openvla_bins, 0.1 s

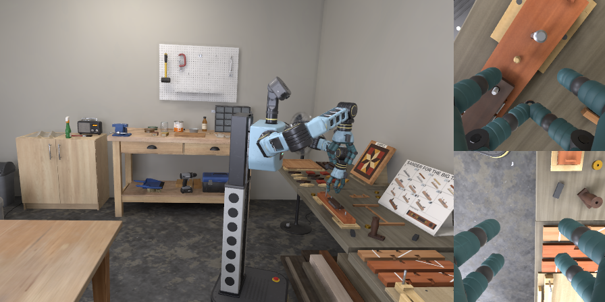R 498 42 1376, -4 98 21, 100 2 7, 50, tips 19 -33 131, 19 33 131, -19 33 131, -19 -33 131. L 606 219 1766, -12 94 32, 78 -11 62, 48, tips 19 32 131, 19 -32 131, -19 -5 129, -19 7 129. Base. Camera 660, 4 -98 -21

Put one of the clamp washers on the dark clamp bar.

128 128 128 128 128 128 114 128 128 128 128 128 128 128 128 128 128 128 128 127 128 127 128 128 128 110 128 128 128 128 128 128 128 128 128 128 128 128 128 128 128
